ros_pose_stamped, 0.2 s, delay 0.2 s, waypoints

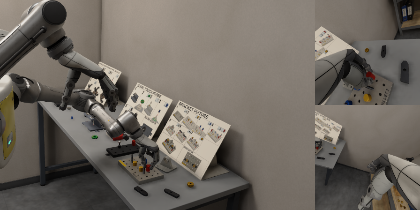R 400 -397 540, 0 0 -100, 100 0 0, 104, tips 9 -10 133, 25 112 135, 7 113 135, -11 113 131. L 689 103 79, -1 0 -100, -96 27 1, 10, tips 16 -37 135, 26 -66 136, 6 -61 135, -12 -47 60. Base. Camera 380 -1228 815, 23 92 -31, 97 -22 7
right_pose: {position: {x: 0.3998, y: -0.3972, z: 0.5404}, orientation: {x: -0.707, y: -0.707, z: 0.000, w: 0.002}}
right_gripper: {position: 0.1037}
right_thumb: {thumb_x: 0.0088, thumb_y: -0.0100, thumb_z: 0.1331}
right_index: {index_x: 0.0249, index_y: 0.1123, index_z: 0.1349}
right_middle: {middle_x: 0.0065, middle_y: 0.1127, middle_z: 0.1353}
right_ring: {ring_x: -0.0114, ring_y: 0.1131, ring_z: 0.1313}
left_pose: {position: {x: 0.6892, y: 0.1035, z: 0.0795}, orientation: {x: 0.606, y: -0.796, z: -0.003, w: 0.002}}
left_gripper: {position: 0.0097}
left_thumb: {thumb_x: 0.0163, thumb_y: -0.0372, thumb_z: 0.1345}
left_index: {index_x: 0.0262, index_y: -0.0656, index_z: 0.1365}
left_middle: {middle_x: 0.0062, middle_y: -0.0606, middle_z: 0.1345}
left_ring: {ring_x: -0.0116, ring_y: -0.0471, ring_z: 0.0599}
base: {forward: 0.0000, left: 0.0000, turn_left: 0.000}

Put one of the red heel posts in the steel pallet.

right_pose: {position: {x: 0.3996, y: -0.3961, z: 0.5409}, orientation: {x: -0.707, y: -0.707, z: 0.000, w: 0.001}}
left_pose: {position: {x: 0.6884, y: 0.1054, z: 0.0646}, orientation: {x: 0.606, y: -0.796, z: 0.002, w: -0.004}}
left_gripper: {position: 0.0000}
left_thumb: {thumb_x: 0.0172, thumb_y: -0.0537, thumb_z: 0.1295}
left_index: {index_x: 0.0243, index_y: -0.0521, index_z: 0.1326}
left_middle: {middle_x: 0.0063, middle_y: -0.0568, middle_z: 0.1324}
left_ring: {ring_x: -0.0116, ring_y: -0.0472, ring_z: 0.0599}
base: {forward: -0.0002, left: -0.0001, turn_left: -0.001}
